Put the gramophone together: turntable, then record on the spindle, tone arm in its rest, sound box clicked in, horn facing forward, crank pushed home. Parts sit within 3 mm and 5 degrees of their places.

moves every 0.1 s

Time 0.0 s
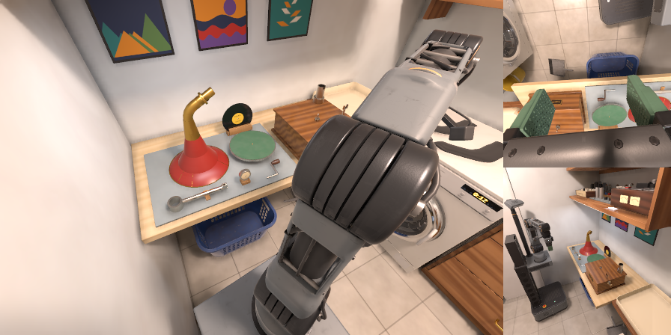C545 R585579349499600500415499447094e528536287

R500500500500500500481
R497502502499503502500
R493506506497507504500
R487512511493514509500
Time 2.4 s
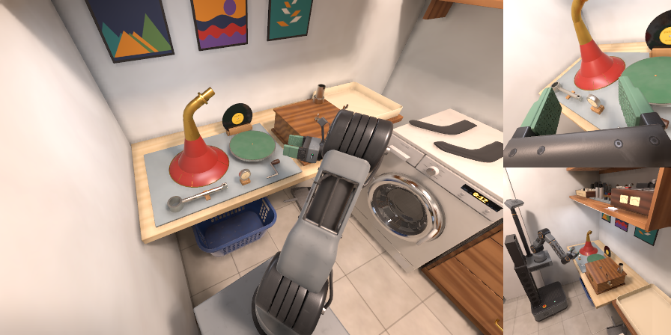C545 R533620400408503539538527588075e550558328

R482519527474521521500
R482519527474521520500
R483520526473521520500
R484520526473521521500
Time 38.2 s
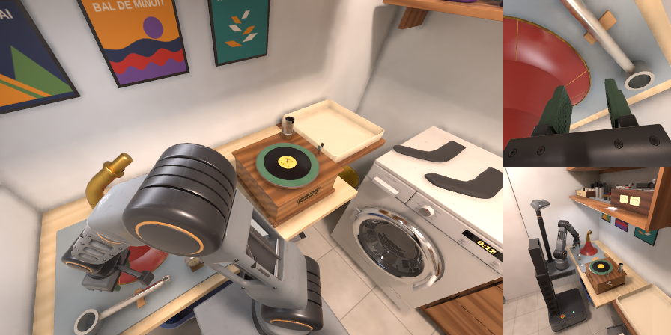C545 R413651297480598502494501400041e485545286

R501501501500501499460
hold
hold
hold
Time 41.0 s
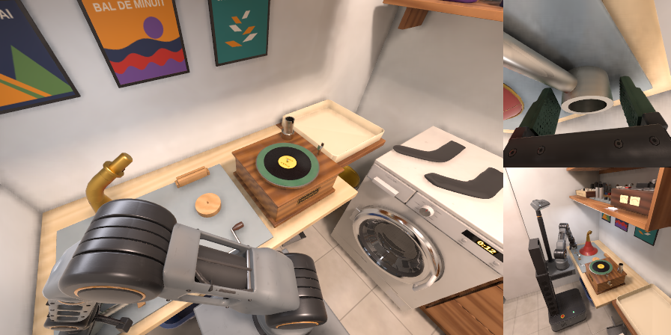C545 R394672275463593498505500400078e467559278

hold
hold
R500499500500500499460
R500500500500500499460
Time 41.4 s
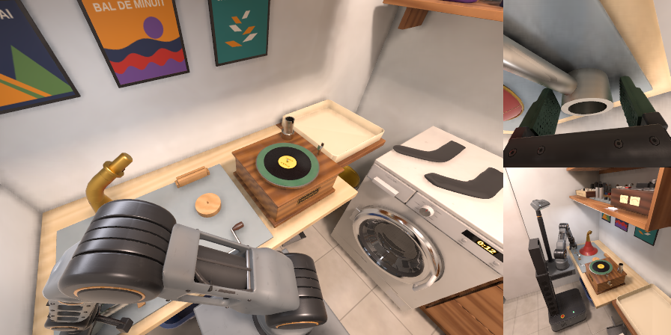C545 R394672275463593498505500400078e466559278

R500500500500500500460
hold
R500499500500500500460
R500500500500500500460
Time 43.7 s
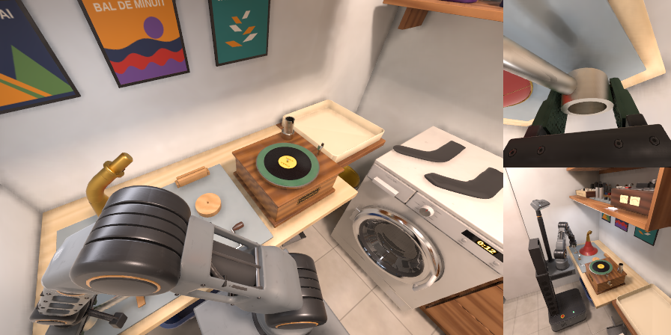C545 R396661277465594499503500400056e472554279

R522486528501506490500
R531482538501509489500
R537480545500510490500
R540479548500511491500
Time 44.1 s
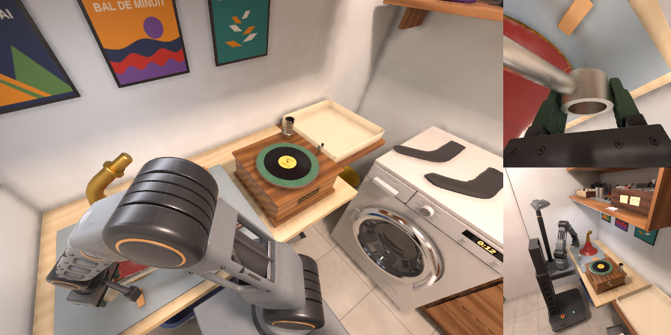C545 R407654290477597502492500400056e480548284

R541480549500511493500
R541481549500511495500
R542483548500511496500
R542485548500512497500
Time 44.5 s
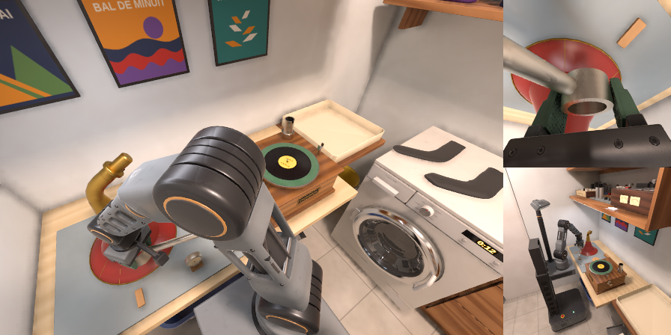C545 R424647311485599504477500403056e493542289

R543486549500512497500
R543486549500512497500
R543487549500512498500
R543487549500512498500
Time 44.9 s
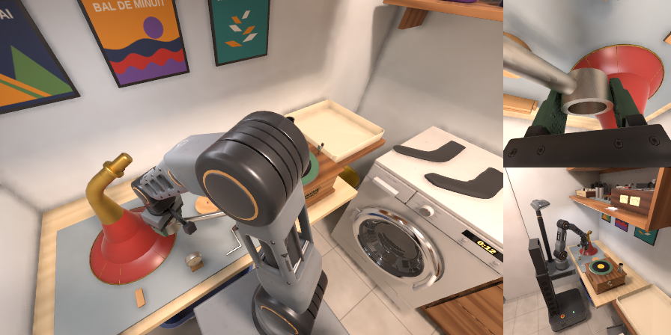C545 R444640333488599506458500409056e504539292

R543487549500513498500
R543486549501513498500
R543486549501512498500
R543485549501512498500
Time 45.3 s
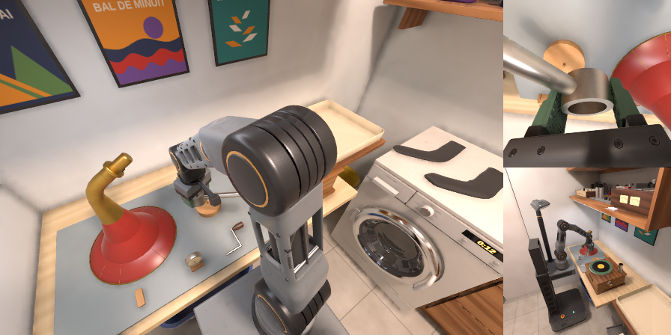C545 R459635351490599507444501417056e510538295

R543485548501512499500
R543484548502512499500
R543483548502511499500
R543482547502511499500
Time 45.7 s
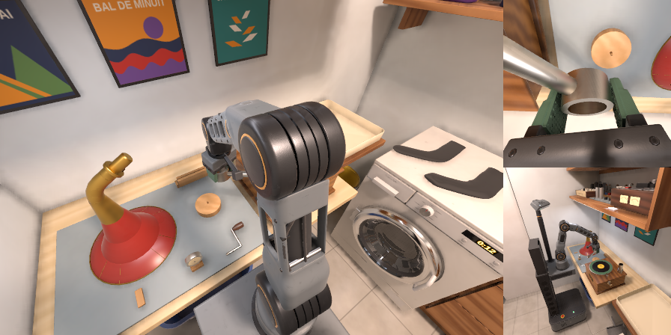C545 R479628374492599511430502429056e514538299

R544482547503511500500
R544481546504511500500
R544481546505511501500
R544480546505511501500
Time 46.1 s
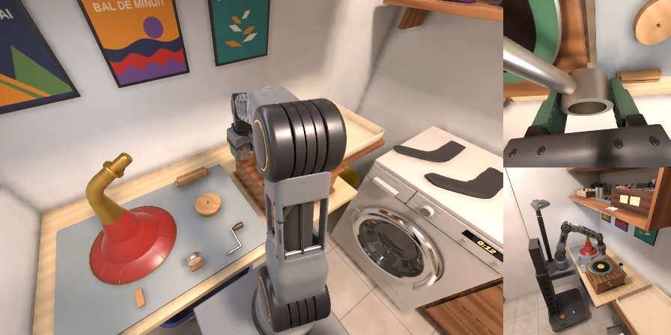C545 R497620393492598517419504441056e517540306

R545480546506510501500
R545480546507510502500
R544481546507510502500
R544482547507510503500
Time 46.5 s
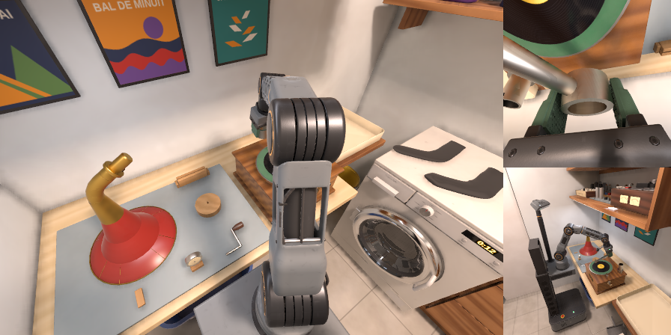C545 R516612412492596527412506454056e521543315

R544485548507510503500
R544488548506511503500
R542494545505510504500
R539500541503509504500
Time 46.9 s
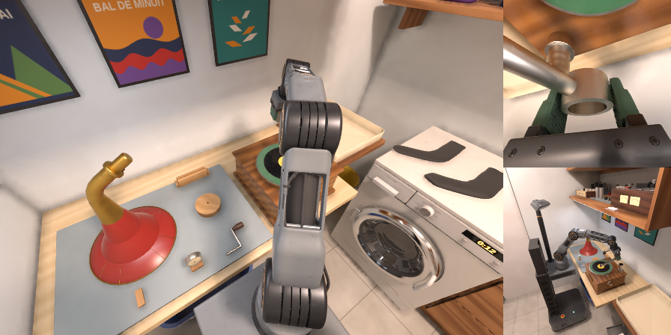C545 R531608429491593534406504466056e527552328

R531504531502507503500
R521505520501505503500
R510503510
R504501503500501500500
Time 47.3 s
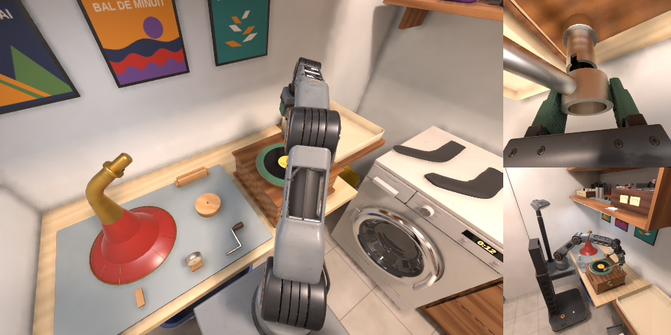C545 R541610439489592537404500473056e532560337

hold
hold
hold
R500501500500500499500
R500503499500500498500
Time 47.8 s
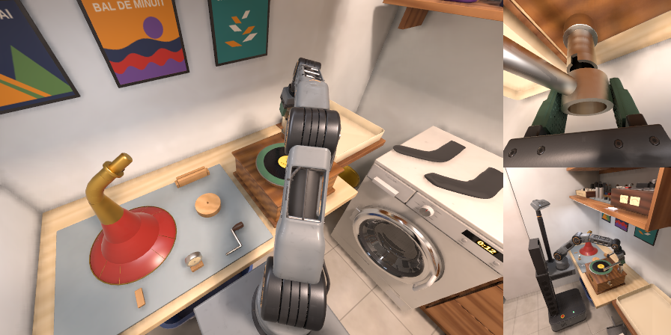C545 R541610439490592537404500473056e532560337

R500503499501500498500
R500503498501500498500
R500503498
R500504498500500498500
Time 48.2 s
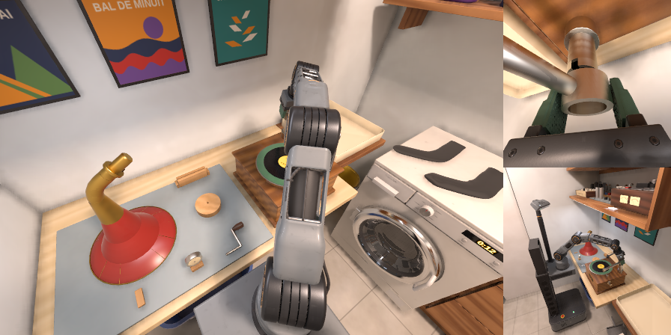C545 R541612438492592538404503473056e532559336

R501504499501500498500
R501504499501500498500
R501503499
R500504499
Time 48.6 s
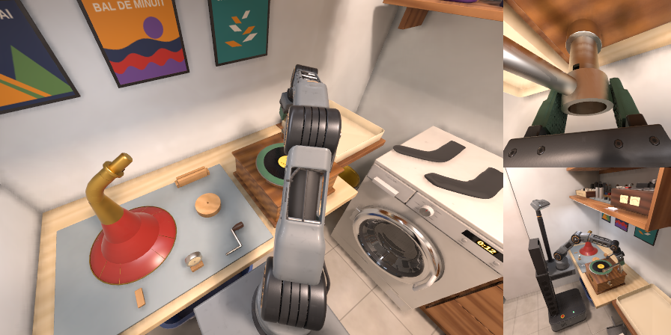C545 R541614438494592539404505473056e531558335

R500502500
R501501501
hold
R502500501
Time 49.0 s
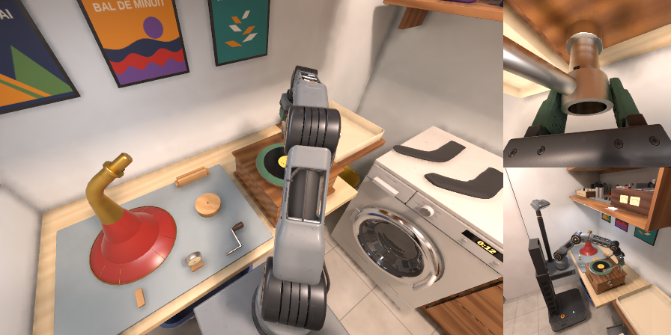C545 R542615438494592539404505473056e531559335

R501501500499501501500
R500503500497500503500
R500504499497500502500
R500504500498500501500
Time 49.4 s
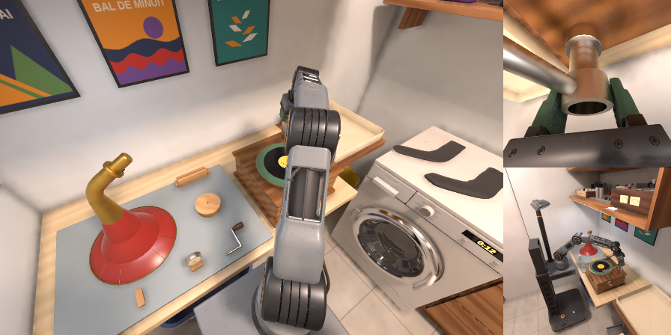C545 R542616438491592537404502474056e532560337

R500505499
R500505500
R500505500
R499505499
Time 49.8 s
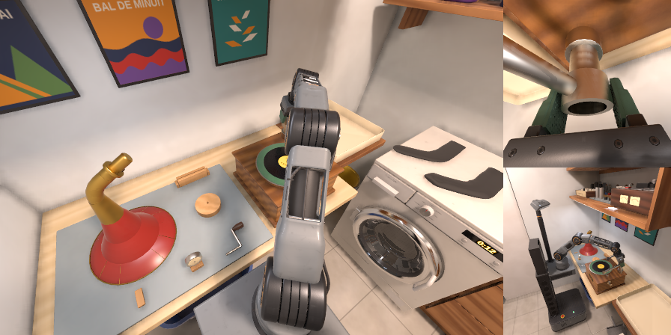C545 R542618438491593536404501474056e532561337

R500505499
R500505500
R500505500
R500505500
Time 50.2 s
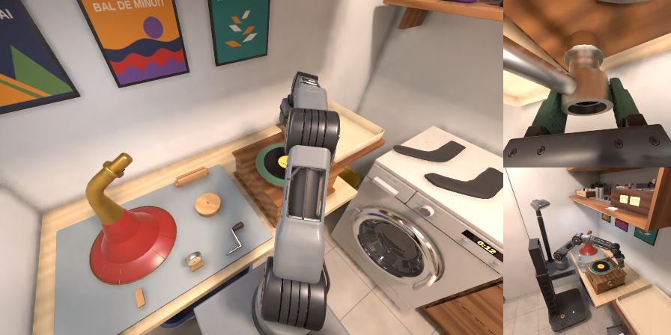C545 R542621438491593536404501474056e532561338

R500504499
R500505499
R500505500
R500505500
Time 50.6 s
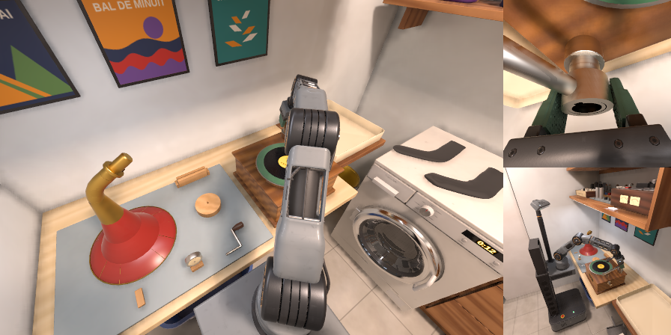C545 R542623438491593536404501474056e532561338

R500504500
R500504499
R500505499
R500505500
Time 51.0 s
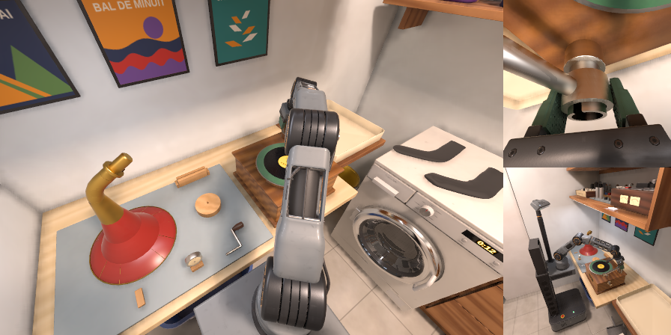C545 R542625438491593536404501474056e532562338

R499505500
R500505500
R500505499
R500505499
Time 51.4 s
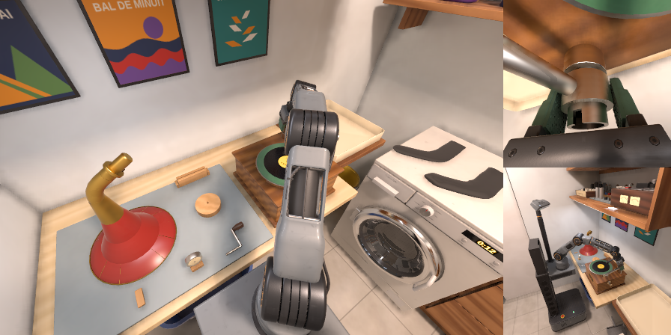C545 R542628438491593536404501474056e532562339

R500505500
R500505500
hold
hold
hold
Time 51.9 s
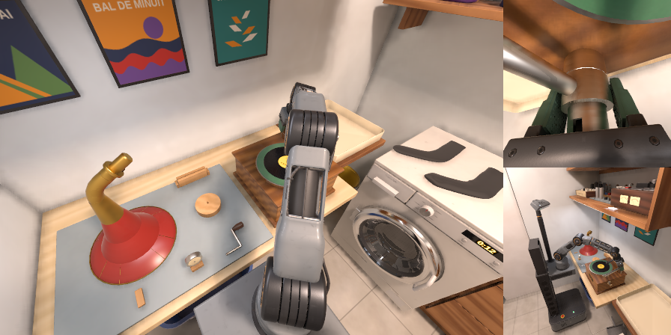C545 R542629438491593537404501474056e532563339

R499501500500500500514
hold
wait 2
R500501500
hold
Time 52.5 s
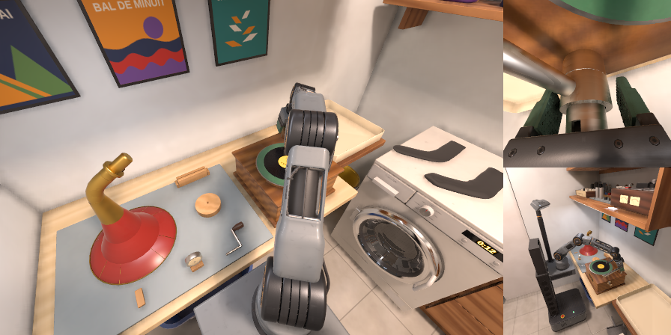C545 R542629438491593536404501474070e532563339

R500494500
R500484501
R499472498500499499470
R498461492499498498500
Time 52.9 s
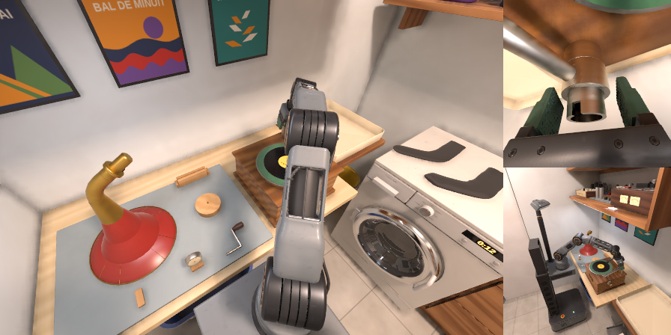C545 R542623438491593536404501473070e532561338

R492463478498494495500
R483479459496488491500
R473496447494482490500
R466506445493480492500
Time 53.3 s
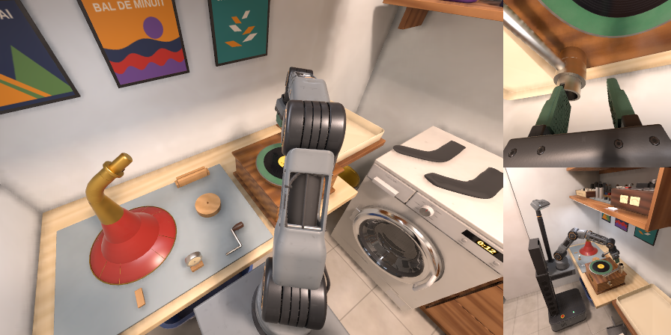C545 R535614423496595531410510458045e528550325

R462512448493479494500
R460516450494479495500
R459517449495479496500
R460517449495479497500
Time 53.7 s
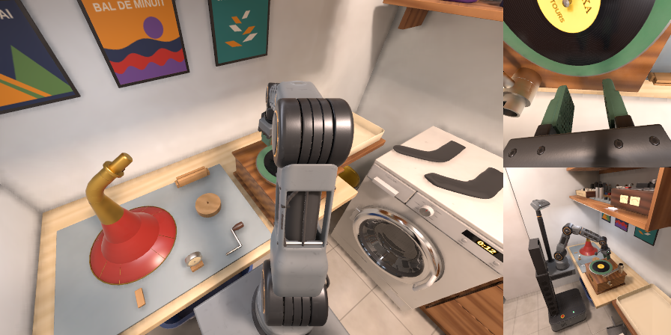C545 R519619402496597522428512432040e522542311

R461517449495478497500
R462518449496477497500
R462518448497477497500
R463518447497477497500
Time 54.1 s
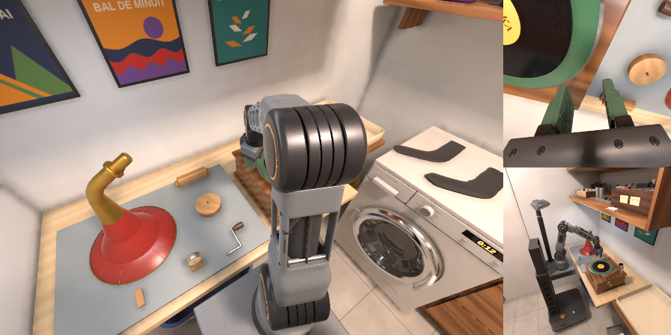C545 R503626380494599515454511412040e519538298

R464518446497477497500
R465518446496477498500
R465519446496477499500
R465520447496477499500
